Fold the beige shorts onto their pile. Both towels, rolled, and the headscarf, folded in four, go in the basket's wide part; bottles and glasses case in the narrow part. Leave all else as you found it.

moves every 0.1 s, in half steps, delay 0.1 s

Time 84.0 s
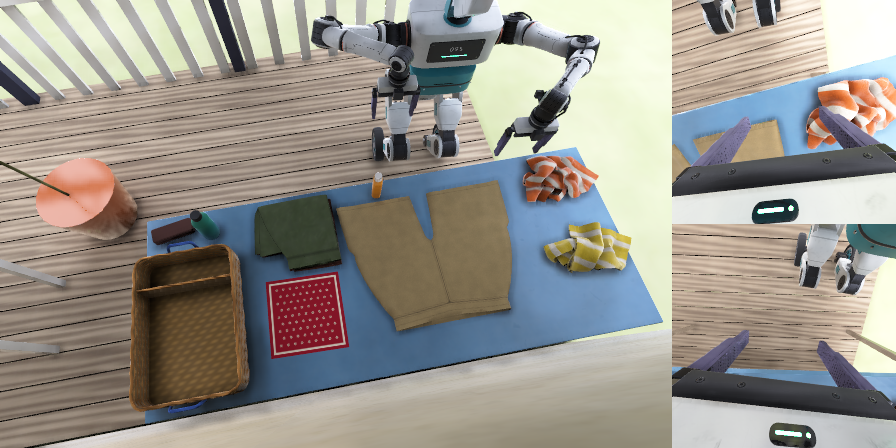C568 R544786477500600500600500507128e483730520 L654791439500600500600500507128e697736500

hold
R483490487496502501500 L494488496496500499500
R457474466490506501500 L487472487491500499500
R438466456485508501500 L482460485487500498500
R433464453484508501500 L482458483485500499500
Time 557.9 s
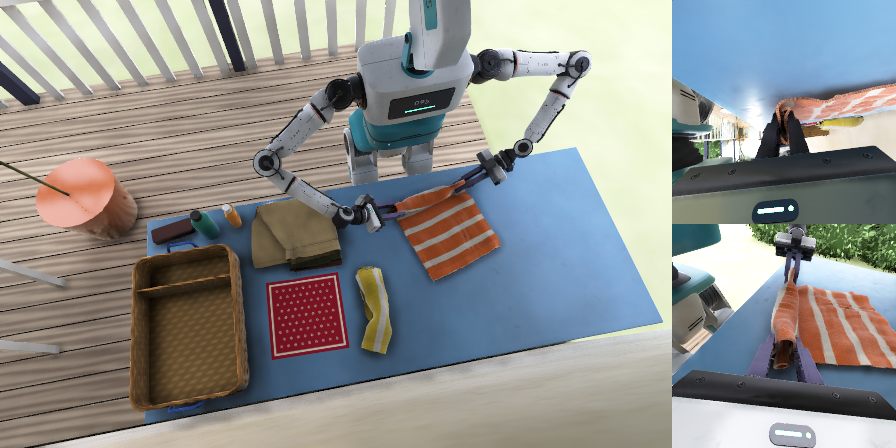C568 R552817395580550533538500407034e438756409 L603817415420550467538500407013e690741490

R500500500
hold
hold
R500500500500500500490
R500498500500500500490
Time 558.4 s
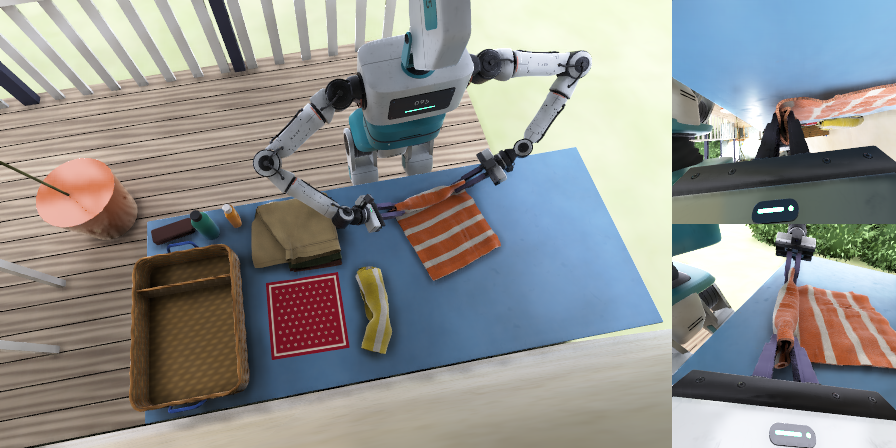C568 R552817395580550533538500407015e438756409 L603817415420550467538500407013e690741490

R500498500500500500492
R500500500500500500492
R500500500500500500492
hold
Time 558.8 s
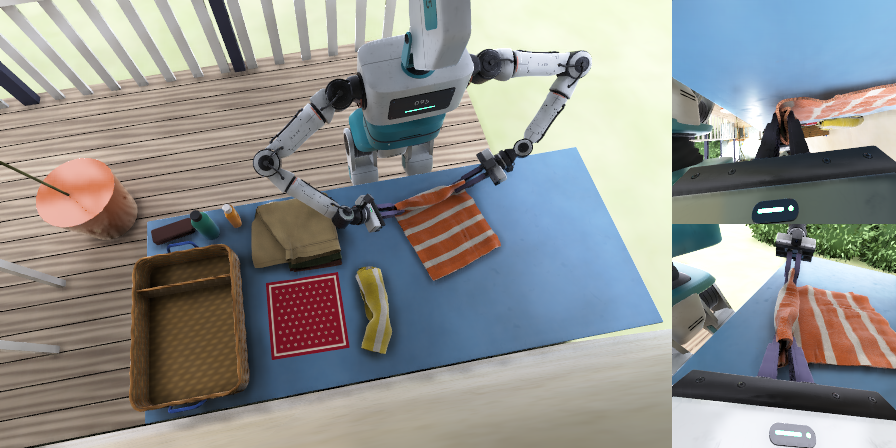C568 R552817395580550533538500408012e438756409 L603817415420550467538500407013e690741490

R499500498500500500497
hold
R500502500500500500497
R500502500500500500497
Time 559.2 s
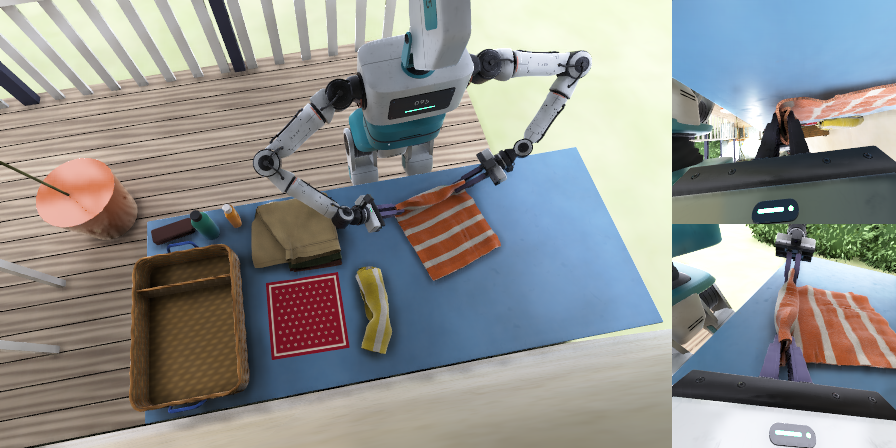C568 R552817395580550533538500408013e438756409 L603817415420550467538500407013e690741490

R500500500500500500504
hold
hold
R504484488510502499500 L504486492506494511500
R509468476521506495500 L507470485511488520500
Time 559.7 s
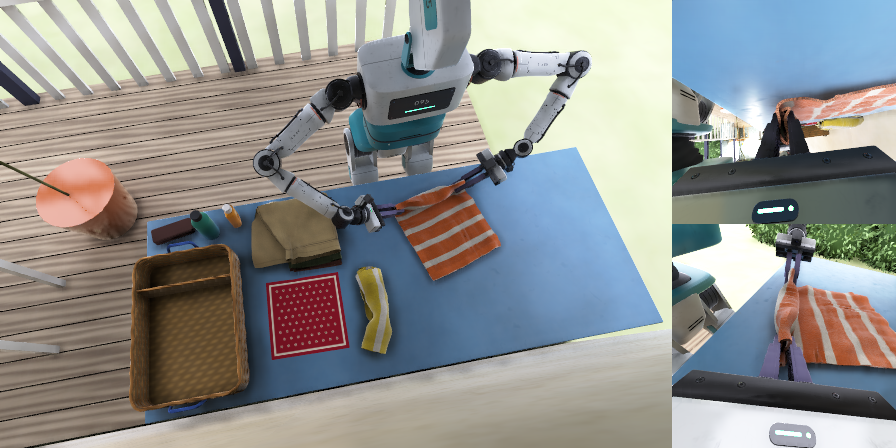C568 R552816394581548534537503407012e438756408 L603816415419548467539503408013e690741491

R512462473526506491500 L508462480512486523500
R512464473526506491500 L508462480513486525506
R513470470528506495500 L513470476517486524500
R515478470530508500500 L514478472520488523500
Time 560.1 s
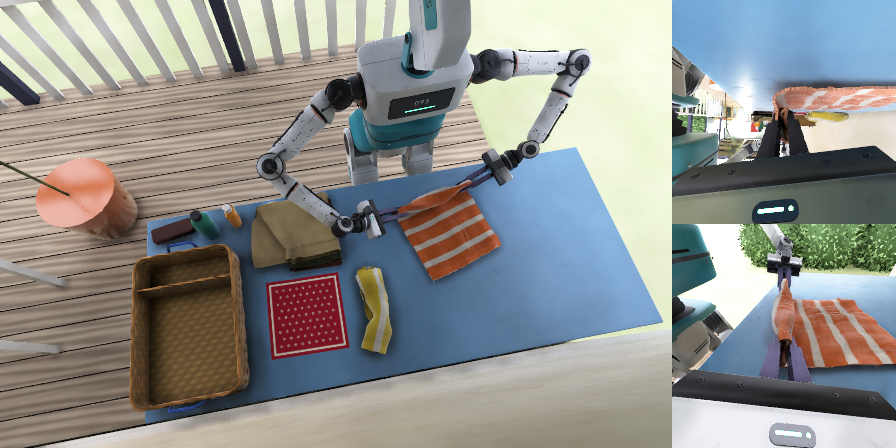C568 R555808388585537539534520408012e442758405 L605808410415537462547520414012e689741491

R514482468531508504500 L513480470524488521500
R516480465534508505500 L514482472525486523500
R516480465534508505500e529498473 L515480470525486523500
R516480465533510504500 L517480469525486523500
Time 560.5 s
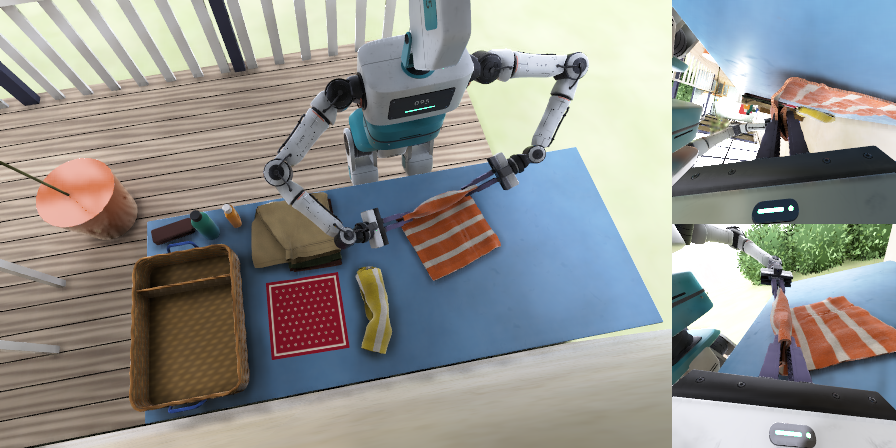C568 R558804380586530542527543414012e448759400 L608804404413529460549543424012e689746491

R515480463533510504500 L516478467525486523500
R516480465533508504500 L515480470525488523500
R511488475522506503500 L510488480516492516500
R503496490 L506496492
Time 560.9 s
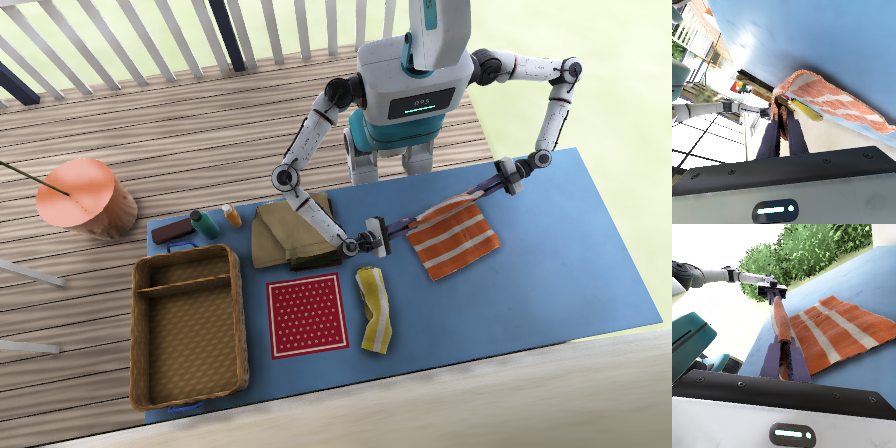C568 R561800373587522543521562425012e454760396 L612800398412523458547562437012e688751491

hold
hold
hold
hold
R500502500528508514500 L500500500530492513500
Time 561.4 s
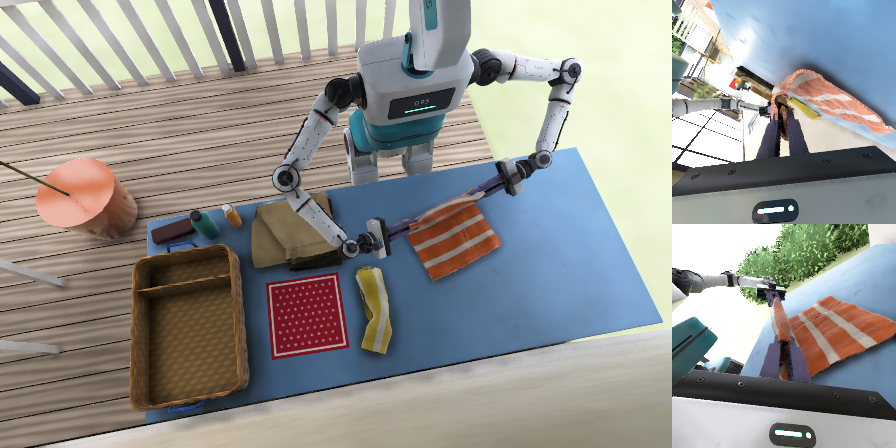C568 R561800373588522543521562425012e453760396 L612800397412522457547562437012e688751491

R499502498556514527500 L500500500558486527500
R499500498566516532500 L500500500566484532500
R500498500566518532500 L500500500566482532500
R500500500566518532500e501478491 L501500502566482532500
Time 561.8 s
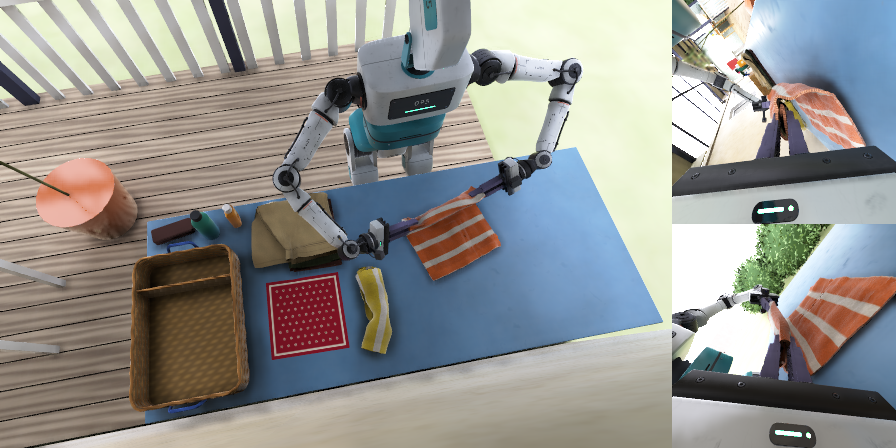C568 R562800373587523543496591460012e454757395 L611800397412523457534592479012e688751491

R497500499565518530500 L503500501566484532500
R499500496565518530500 L502500499566484532500
R497500499566518532500 L502500499566482532500
R497500499566516532500 L503500501566482532500
